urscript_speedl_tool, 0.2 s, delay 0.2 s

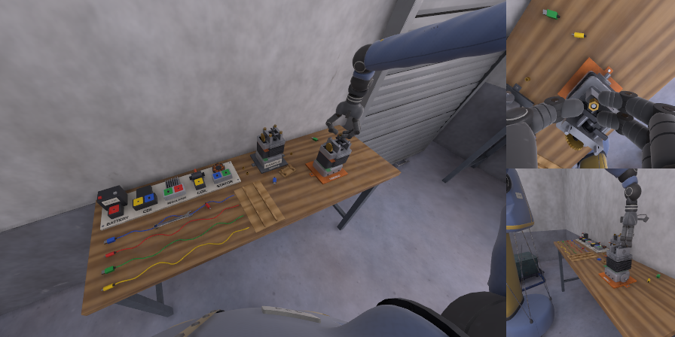R 428 585 758, 0 100 0, 89 0 -46, 18, tips 0 -21 159, 15 19 160, -15 20 160. Base. Head -4 47. Camera 796, 0 74 67, 100 0 0

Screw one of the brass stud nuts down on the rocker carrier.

speedl(in_tool([0.003, 0.001, 0.005, 0.00, 0.00, 0.00]), a=5)
rq_move(246)
set_thumb([0.000, 0.009, 0.000])
set_index([0.000, -0.010, 0.000])
set_middle([0.000, -0.011, 0.000])
set_base([0.000, 0.000, 0.00])
set_head([0.00, 0.00])
